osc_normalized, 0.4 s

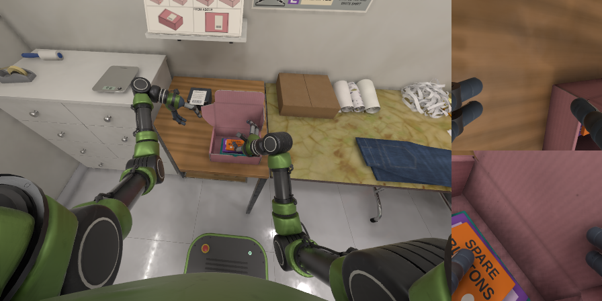R 585 -24 830, 83 32 -46, 56 -55 62, 101, tips 0 -57 146, 12 61 146, -12 61 146. L 661 226 832, 4 -50 -87, 1 -87 50, 79, tips 0 49 146, 12 -47 147, -12 -47 147. Base. Camera 100 7 1430, 55 5 -84, 9 -100 0

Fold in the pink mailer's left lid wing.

[0.000, 0.000, 0.000, 0.000, 0.000, 0.000, -1.00, 0.000, -0.027, -0.016, 0.000, 0.000, 0.000, 0.000, 0.000, 0.000, -0.010, -0.159, 0.008, 0.000, 0.000, 0.000, -0.26, 0.000, 0.000, 0.000, 0.000, 0.000, 0.000, 0.000, 0.000, 0.000, 0.000, 0.000, 0.000]
